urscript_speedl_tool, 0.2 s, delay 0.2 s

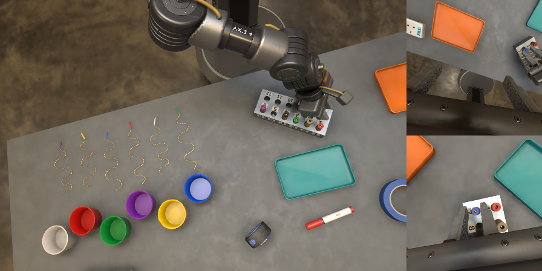R 234 789 246, 46 87 -18, -37 0 -93, 23. L 420 576 353, 0 100 0, -94 0 -35, 110. Camera 865, -13 96 23, 99 13 0

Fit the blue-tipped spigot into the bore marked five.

speedl(in_tool([-0.010, 0.001, 0.017, 0.00, 0.00, 0.00]), a=5) # right
rq_move(203) # right
speedl(in_tool([0.000, 0.000, 0.000, 0.00, 0.00, 0.00]), a=5) # left
rq_move(0) # left
